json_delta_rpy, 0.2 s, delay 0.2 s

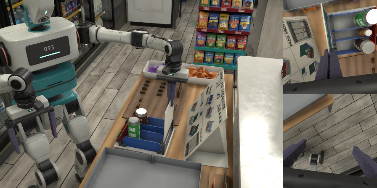R 518 -245 237, 0 0 -100, 0 -100 0, 128. L 616 328 213, 2 -3 -100, -83 -57 0, 2. Base. Camera 1419 -470 968, -67 52 -53, 62 78 -1

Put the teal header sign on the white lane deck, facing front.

{"left": {"position": {"x": 0.1, "y": -0.1, "z": -5.6}, "grip": 0.00}}
